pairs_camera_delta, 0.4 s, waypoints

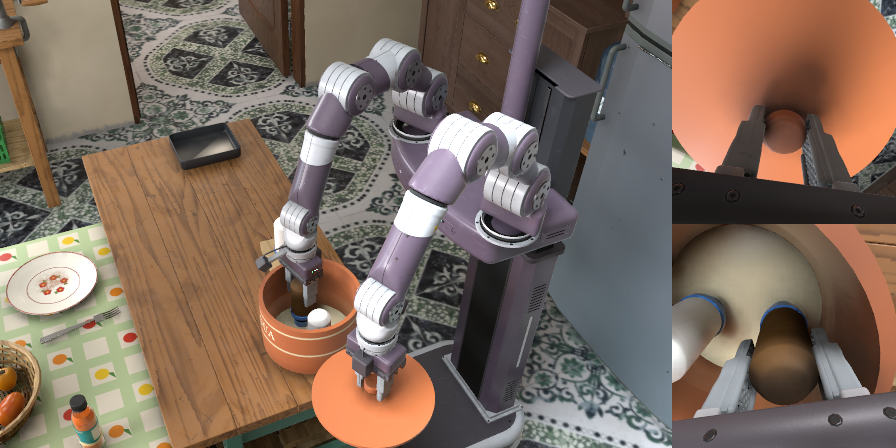R -77 153 1620, -1 75 66, -64 -51 57, 49. L 68 289 1300, -1 75 67, 75 44 -49, 35. Base. Camera 1290, 1 -75 -66

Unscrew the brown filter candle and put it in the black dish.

R: position x=-5 y=-108 z=-76 rotation rx=-0.8 ry=+1.4 rz=+2.2 grip=-10 | L: position x=+0 y=-2 z=-2 grip=-35 | base forward=+0 left=+0 turn_left=+0.0
